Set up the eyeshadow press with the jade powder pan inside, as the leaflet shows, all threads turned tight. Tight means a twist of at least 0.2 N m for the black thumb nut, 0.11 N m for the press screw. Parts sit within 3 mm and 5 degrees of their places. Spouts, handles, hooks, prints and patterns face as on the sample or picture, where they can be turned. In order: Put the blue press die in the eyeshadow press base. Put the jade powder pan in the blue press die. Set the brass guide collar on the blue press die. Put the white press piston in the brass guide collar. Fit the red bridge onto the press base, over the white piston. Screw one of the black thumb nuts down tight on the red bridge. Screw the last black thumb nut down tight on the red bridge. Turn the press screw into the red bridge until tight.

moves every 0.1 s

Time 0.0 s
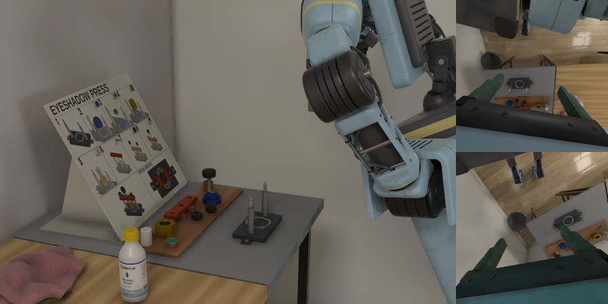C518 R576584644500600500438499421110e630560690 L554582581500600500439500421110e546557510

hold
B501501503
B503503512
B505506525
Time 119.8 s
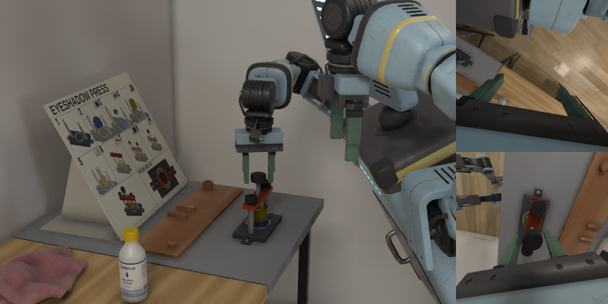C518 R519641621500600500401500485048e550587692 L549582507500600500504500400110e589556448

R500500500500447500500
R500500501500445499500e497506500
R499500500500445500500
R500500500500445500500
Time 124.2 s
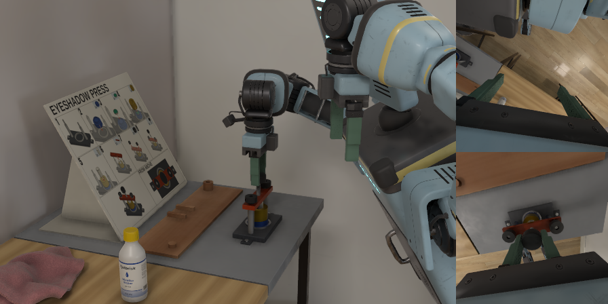C518 R519641621500600500546500589036e544601692 L549582508500600500504500400110e589556447

R500501500500555500500
R500501500500555500500e502494499
R500501500500555500500
R500501500500554500500
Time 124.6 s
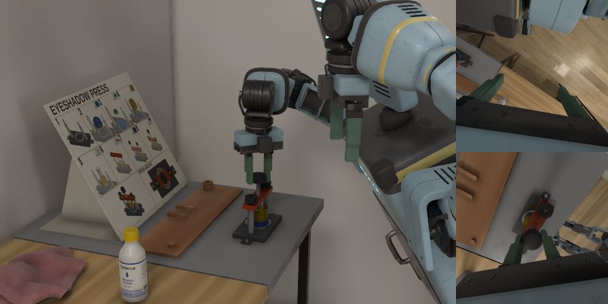C518 R519641621500600500597500526036e545598692 L549583507500600500504500400110e589556448

R500501500501554500500e501494499
R500501500501555500500
R500501500500555500500e503491499
R500501500500555500500
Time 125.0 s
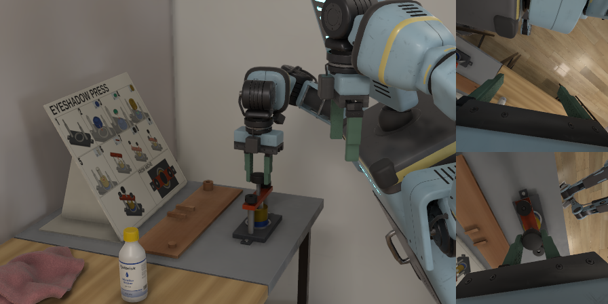C518 R519641621500600500584500446036e546595692 L549582508500600500504500400110e589556448

R500501500500555500500
R500501500500554500500
R500501500500555500500e503492499
R500501500501555500500
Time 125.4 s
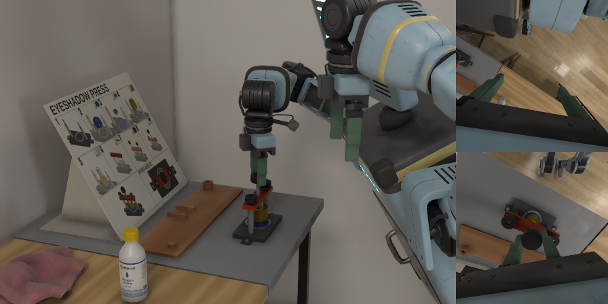C518 R519641621500600500517500401036e548593692 L549582507500600500504500400110e589556447

R500501500501555500500
R500501500501555500500
R500501500501555500500e503492500
R500501500501555500500
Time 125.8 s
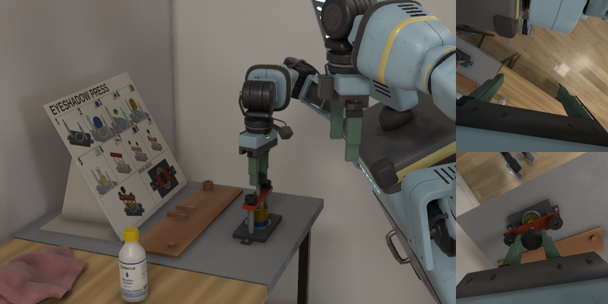C518 R519641621500600500438500421036e549590692 L549582508500600500504500400110e589556447

R500501500501555500500
R500501500500554500500e502492497
R500501500500551500512
R500501500500532500500
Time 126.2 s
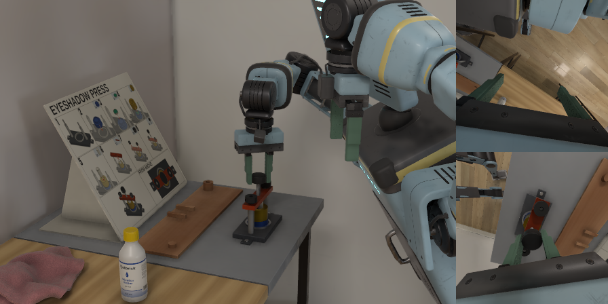C518 R519641621500600500400500490042e550587692 L549582508500600500504500400110e589556448

R500500500500511500500
hold
R500500500500496500500
R500500500500477500500
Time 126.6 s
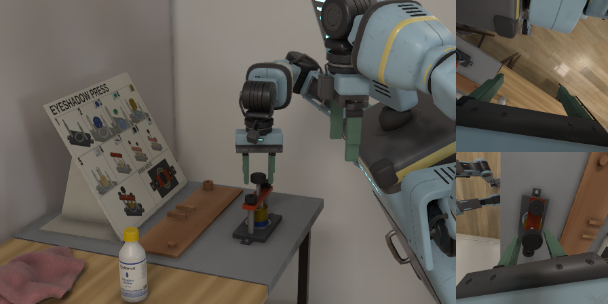C518 R519641621500600500400500498048e550587692 L549582508500600500504500400110e589556448

R500500500500456500500e498504500
R500500500500447499500
R500500500500445500500
R499500500500445500500e498506501
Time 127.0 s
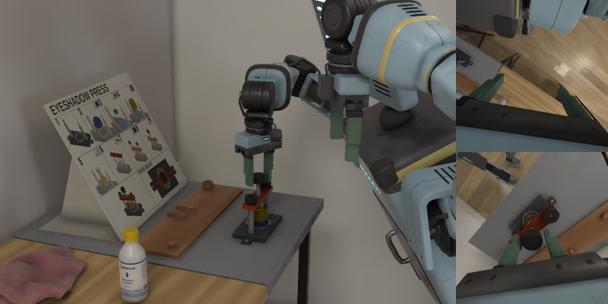C518 R519641621500600500427500431048e548590692 L549582507500600500504500400110e589556447

R500500501500445500500
R500500500500445500500
R500500500500445500500e497505499
R500500500500445500500
